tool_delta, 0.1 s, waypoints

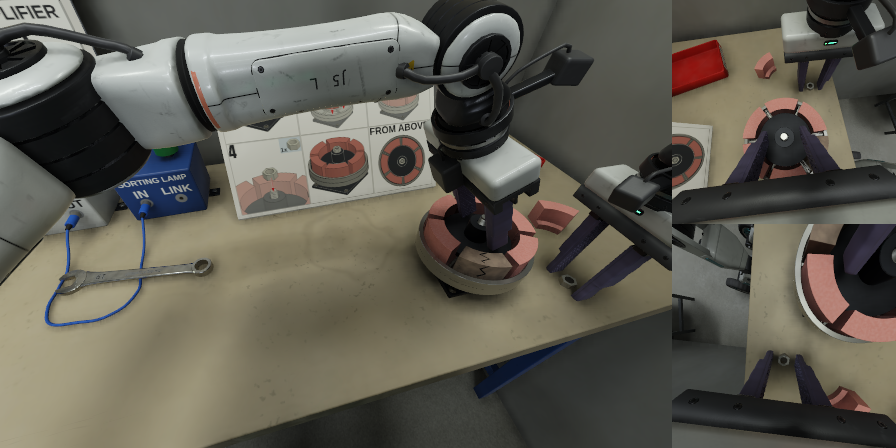R 364 364 236, 0 100 0, -22 0 98, 40. L 212 286 280, 44 89 13, 28 0 -96, 58. Base. Head -3 46. Camera 1227, 0 72 70, 100 0 0

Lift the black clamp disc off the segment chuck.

R500500499501499500500 L497501506500500500460 B500500500 E495498
